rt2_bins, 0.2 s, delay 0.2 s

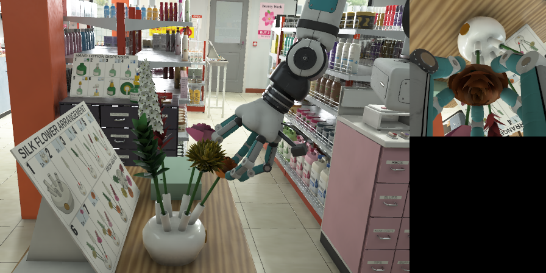R 445 278 204, 52 12 -85, 83 16 53, 61, tips 0 -37 146, 36 -10 146, 23 32 146, -23 31 147, -39 -12 146. Base. Camera 279 984 467, 28 -92 -28, -95 -31 4

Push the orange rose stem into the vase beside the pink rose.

0 118 124 147 128 128 128 116 128 124 128 132 126 128 131 131 128 126 131 128 125 126 128 128 128 128
